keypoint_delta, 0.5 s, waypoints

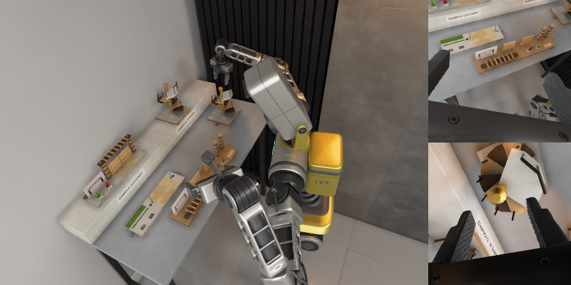R -73 895 1390, -12 98 16, 77 19 -60, 61. L -96 645 523, -42 58 70, 88 6 48, 110. Base. Camera 1153, -9 70 71, 99 12 0

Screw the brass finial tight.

R556476426483479524479501529 L500500500 B500500500
